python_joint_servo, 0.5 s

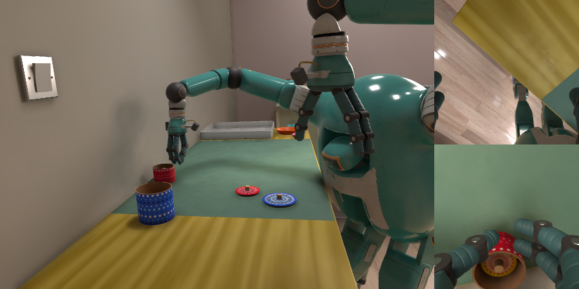R joints 122 94 -105 95 109 -77 -19, 499 -420 973, 7 5 -100, 77 64 8, 14, tips 0 -16 145, 12 16 147, -12 14 146. L joints 143 77 -97 100 -58 97 -39, 452 229 1136, 0 0 -100, 0 -100 0, 126, tips 0 75 145, 12 -74 147, -12 -74 147. Torso joints 431. Base. Camera 895 648 1268, -45 -87 -22, -88 47 -6
right.servo_j([2.123, 1.642, -1.826, 1.651, 1.903, -1.339, -0.323])
right.gripper.move(0.014)
right.move_thumb(0.000, -0.016, 0.145)
right.move_index(0.012, 0.016, 0.147)
right.move_middle(-0.012, 0.014, 0.146)
left.servo_j([2.496, 1.346, -1.687, 1.742, -1.011, 1.692, -0.683])
left.gripper.move(0.126)
left.move_thumb(0.000, 0.075, 0.145)
left.move_index(0.012, -0.074, 0.147)
left.move_middle(-0.012, -0.074, 0.147)
torso.move(0.431)
base.move(0.000, 0.000, 0.000)

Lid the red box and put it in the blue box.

right.servo_j([2.235, 1.653, -1.858, 2.044, 1.849, -1.296, 0.069])
right.move_thumb(0.000, -0.016, 0.146)
right.move_index(0.012, 0.016, 0.146)
right.move_middle(-0.012, 0.015, 0.147)
left.servo_j([2.506, 1.349, -1.683, 1.742, -1.010, 1.699, -0.681])
torso.move(0.429)
